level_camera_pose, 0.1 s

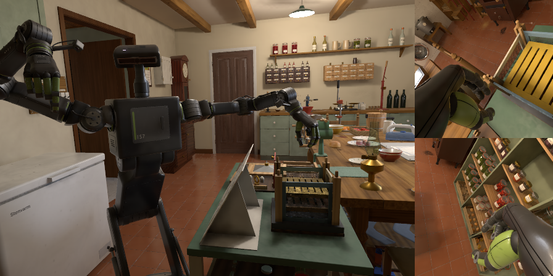R -397 26 725, 0 100 0, 53 0 -85, 22, tips 15 21 124, 15 72 125, 6 43 74, -10 40 66, -21 39 60. L 404 240 1152, -4 100 3, -73 -4 68, 22, tips 15 -28 124, 23 -65 125, 6 -65 126, -10 -40 66, -21 -39 60. Base. Camera 514, -1 17 99, 100 4 0
R401507431500600500553500415022t500500500i500500500m500500500r500500500l500500500 L601560538496600503427496568022t500500500i500500500m500500500r500500500l500500500 B500500500

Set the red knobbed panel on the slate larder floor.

R401506431500600500553500415022 Ll501500500 B504494535
